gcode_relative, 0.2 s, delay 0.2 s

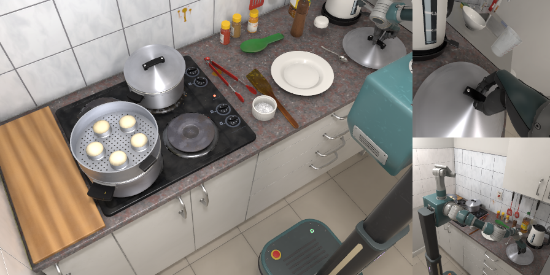R 495 -583 26, 0 0 -100, 8 -100 0, 18, tips 15 28 125, 24 61 126, 6 62 126, -10 40 66, -21 39 60. Base. Camera -180 676 1084, 49 -30 -82, -53 -85 -1

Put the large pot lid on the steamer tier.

G91 G1 X0.0 Y0.0 Z0.0 A0.0 B0.0 C0.0 S0.6
M100 (thumb) 0.1 6.7 -3.3
M100 (index) -0.2 -3.9 -1.3
M100 (middle) -0.2 -3.0 -1.4
M100 (ring) 0.0 0.0 -1.3
M100 (little) 0.8 1.0 -1.3
